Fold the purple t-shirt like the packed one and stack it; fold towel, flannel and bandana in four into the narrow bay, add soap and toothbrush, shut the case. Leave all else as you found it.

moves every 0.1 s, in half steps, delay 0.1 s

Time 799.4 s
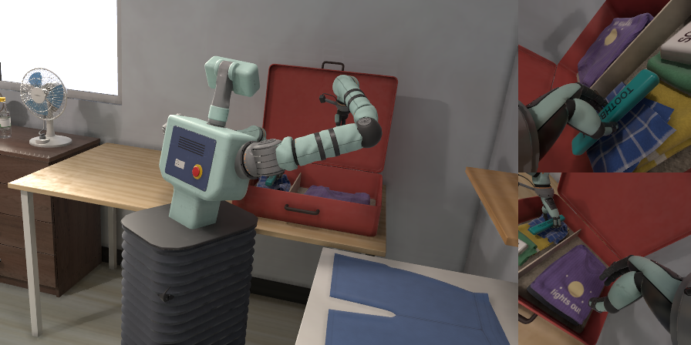C518 R582603686494598483531518593035t513515604i518563605m503563606e586580602 L529672755500600500403500524025t513478604i518441605m503440605e435643758

L498508499
L500508500
L500508500
L498508499
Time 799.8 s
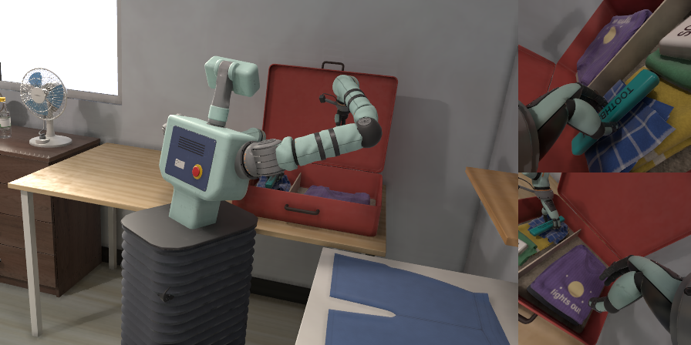C518 R582603686494598483531518593035t513515604i518563605m503563606e586580602 L529675755500600500403500524025t513478604i518441605m503440605e435644758

L497508500
L497508500
L498508499
hold
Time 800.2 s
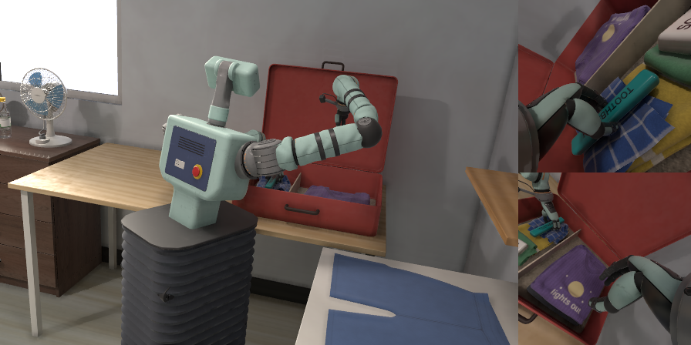C518 R582603686494598483531518593035t513515604i518563605m503563606e586580602 L529677756500600500403500524025t513478604i518441605m503440605e435645757

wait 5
Lt501487497i500509498m500504499
Lt500495499i500503499m500501500
Lt500501500i500499500m500499500
Lt500501500m500499500
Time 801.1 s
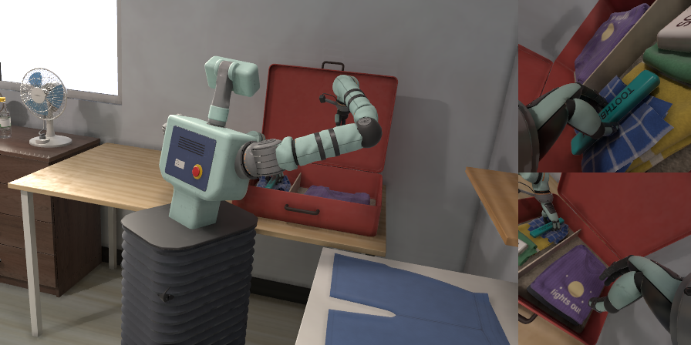C518 R582603686494598483531518593035t513515604i518563605m503563606e586580602 L529678756500600500403500524026t513479604i518440605m503440605e435646757

Lt500499500
Lt500500499i500499500m500499500
Lt500503500i500496500m500496500
Lt500507500i500493500m500495500
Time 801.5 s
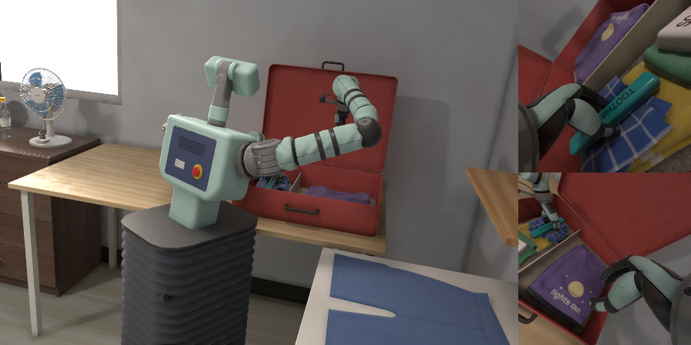C518 R582603686494598483531518593035t513515604i518563605m503563606e586580602 L529678756500600500403500524029t513480604i518439605m503438605e435646757

Li500495500
Li500498500
hold
hold
hold
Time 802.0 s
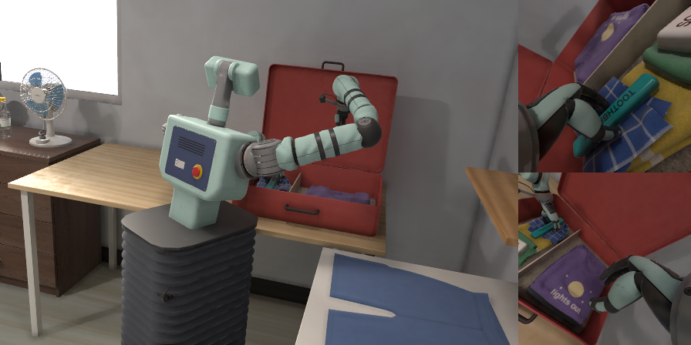C518 R582603686494598483531518593035t513515604i518563605m503563606e586580602 L529678756500600500403500524041t512487604i518434605m503434605e435646757

L498478499e506498499
L498460499
L498452499
L498448499498498499500t500501500m500499500
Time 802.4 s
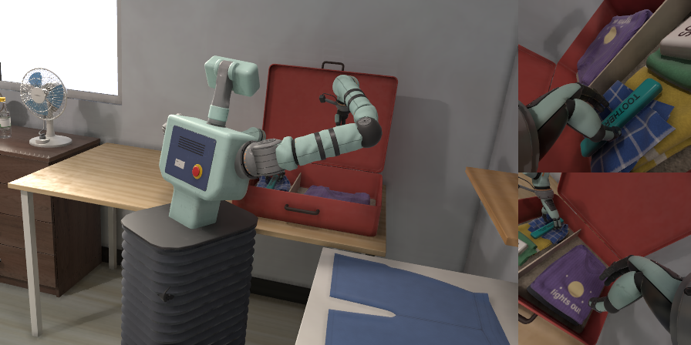C518 R582603686494598483531518593035t513515604i518563605m503563606e586580602 L529673756500600500403500524041t512487604i518434605m503434605e435644757

L500432497500490497500
L501418493499484494500t500502500i500499500m500499500
L500408490498480493500
L499414492498480493500
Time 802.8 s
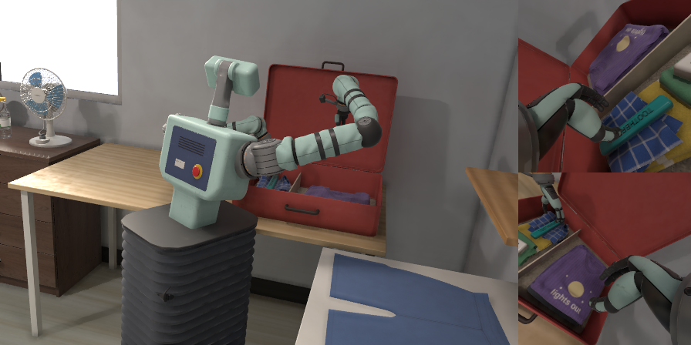C518 R582603686494598483531518593035t513515604i518563605m503563606e586580602 L529658755503600500401503515042t512488604i518433605m503433605e435637761

L498446493498488496500
L498480496
hold
hold
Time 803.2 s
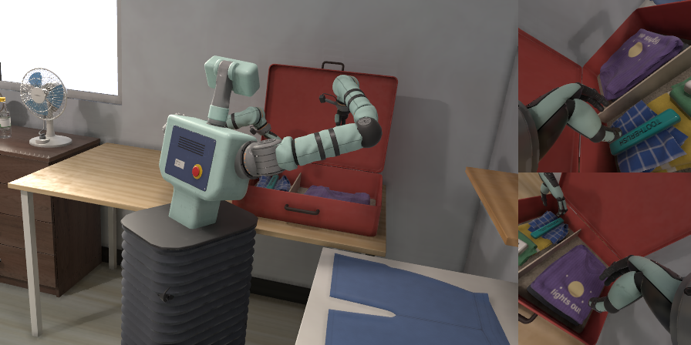C518 R582603686494598483531518593035t513515604i518563605m503563606e586580602 L529648754506600499400506508043t512489604i518433605m503433605e435630763

L507462498502492491500t500501500i500499500m500499500
L517426496504482483500t500502500i500498500m500498500e512482505
L518414494504478480500e516478506
L518416494504478480500i500498500m500498500e517474504
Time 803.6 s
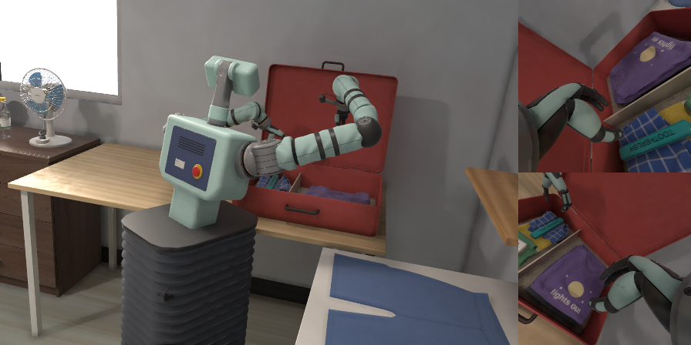C518 R582603686494598483531518593035t513515604i518563605m503563606e586580602 L532638754514599502401514499046t512490604i518432605m503432605e436628763

L519416495504478480500e520472504
L518416494504478480500t500501500i500498500m500498500e523470504
L518416494504478480500e526470503
L518416497504478480500t500502500
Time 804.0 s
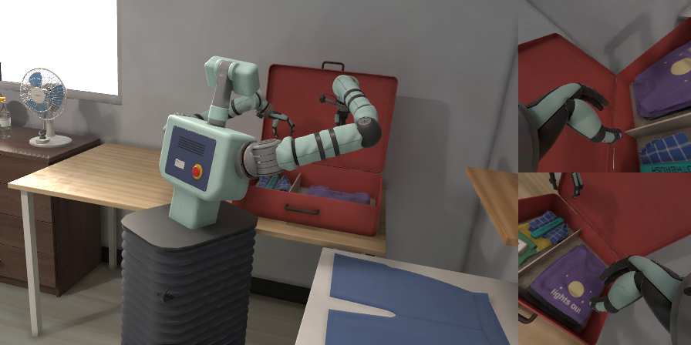C518 R582603686494598483531518593035t513515604i518563605m503563606e586581602 L537620753528596508406529483048t512491604i518430605m503430605e440621764

L518416494505478478500
L518416494505478478500t500502500i500499500m500499500
L518416494504478480500
L519418495504478480500i500498500m500499500
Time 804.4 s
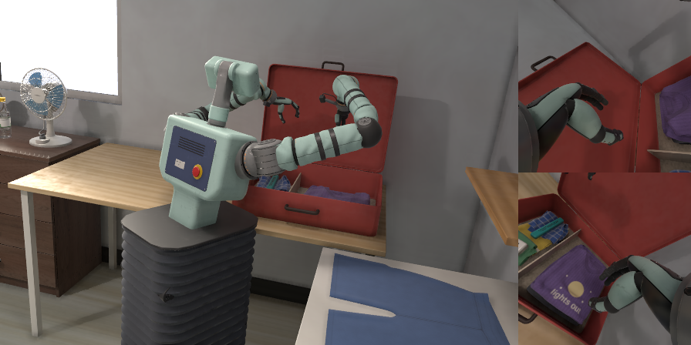C518 R582603686494598483531518593035t513515604i518563605m503563606e586581602 L542602753540590517416543468051t512493604i518429605m503429605e446613764

L525420508508480481500i500499500
L530420520511482483500t501501500i500499500m500499500
L534420525513482485500
L535422527514482483500t500501500i500499500m500499500
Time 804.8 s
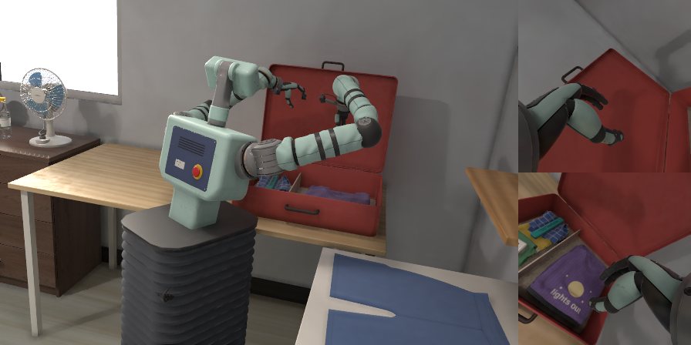C518 R582603686494598483531518593035t513515604i518563605m503563606e586581602 L549584756548583528428556459053t513493604i518428605m503428605e455604762

L534422528514482483500
L534420528513480485500t500501500m500499500
L535422527513480485500
L535422527514482483500t500501500i500499500
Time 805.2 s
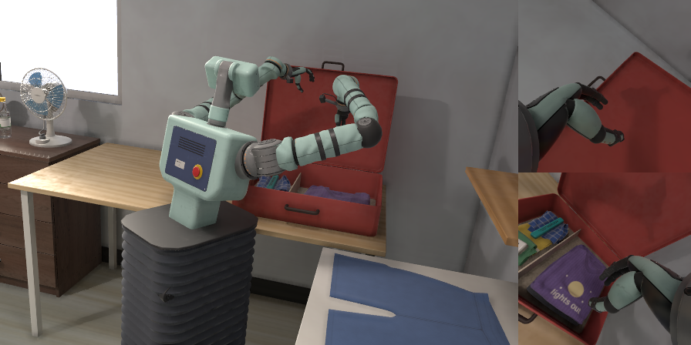C518 R582603686494598483531518593035t513515604i518563605m503563606e586581602 L557567763552574543441567455055t513494604i518427605m503427605e465596758

L534422528514482483500
L534424528514482483500t500501500m500499500
L535424527514482483500
L531428526513482485500
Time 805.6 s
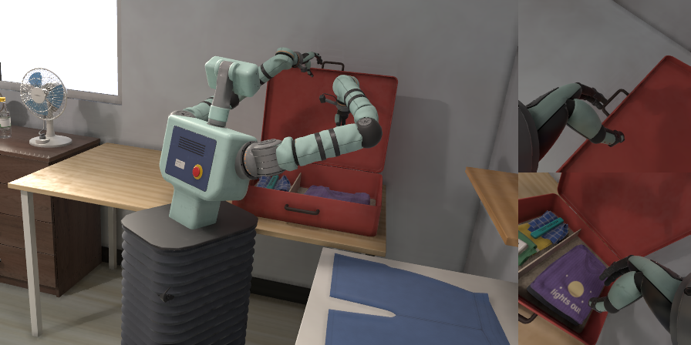C518 R582603686494598483531518593035t513515604i518563605m503563606e586581602 L566549770553563556455577455056t513495604i518426605m503426605e474587751

L517454514509488489500
hold
hold
L495498503
